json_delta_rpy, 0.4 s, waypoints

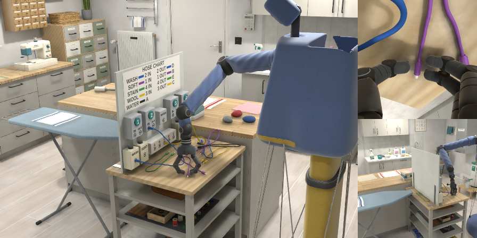R 648 -36 12, -9 12 -99, -86 -50 2, 26, tips 0 -25 159, 15 24 160, -15 24 160. Base. Camera -515 1993 1134, 49 -81 -32, -86 -51 -2

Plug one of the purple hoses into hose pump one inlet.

{"arm": {"position": {"x": 0.0, "y": 0.2, "z": -7.5}, "rotation": {"roll": 0.0, "pitch": -0.2, "yaw": 0.0}, "thumb": {"thumb_x": 0.0, "thumb_y": -0.5, "thumb_z": 0.0}, "index": {"index_x": 0.0, "index_y": 0.1, "index_z": -0.1}, "middle": {"middle_x": 0.0, "middle_y": 0.5, "middle_z": 0.1}}, "base": {"forward": -0.1, "left": -0.1, "turn_left": 0.0}}
